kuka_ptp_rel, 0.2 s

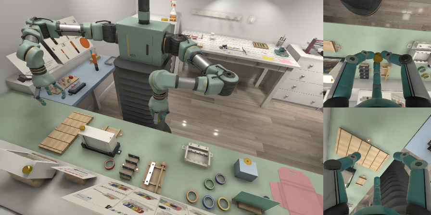R joints 101 61 -103 106 -119 101 14, 473 -350 190, 4 -1 -100, -100 1 -4, 85, tips 0 -51 147, 44 25 147, -43 25 146. L joints 83 51 -85 126 -131 113 164, 396 219 160, 0 0 -100, -58 82 0, 19, tips 0 19 147, 13 -8 146, -15 -10 147. Torso joints 413. Base. Camera 911 360 742, -71 -17 -68, -29 95 6

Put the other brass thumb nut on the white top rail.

L: PTP_REL {A1 1.27, A2 -6.91, A3 0.45, A4 -6.90, A5 -0.35, A6 1.44, A7 1.94}
L: GRIP(4.5)
L: SET_thumb({thumb_x 0.0, thumb_y 3.4, thumb_z 2.5})
L: SET_index({index_x 4.4, index_y -2.5, index_z 3.5})
L: SET_middle({middle_x -4.4, middle_y -2.5, middle_z 3.5})
